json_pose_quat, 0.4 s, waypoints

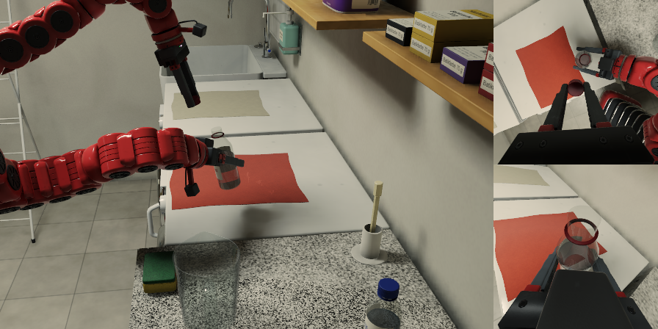R 665 -340 125, 87 6 -50, 16 -97 16, 55. L 629 -262 284, 19 -24 -95, -89 -44 -6, 30. Camera -188 -1060 688, 70 55 -46, 61 -79 0
{"right": {"position": [0.665, -0.340, 0.125], "rotation": [0.029, 0.858, 0.111, 0.501], "gripper": 0.055}, "left": {"position": [0.629, -0.262, 0.284], "rotation": [0.052, 0.837, -0.525, 0.145], "gripper": 0.030}}

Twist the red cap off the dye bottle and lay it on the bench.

{"right": {"position": [0.643, -0.450, 0.125], "rotation": [0.077, 0.872, -0.040, 0.482], "gripper": 0.045}, "left": {"position": [0.593, -0.318, 0.297], "rotation": [0.073, 0.821, -0.544, 0.156], "gripper": 0.000}}
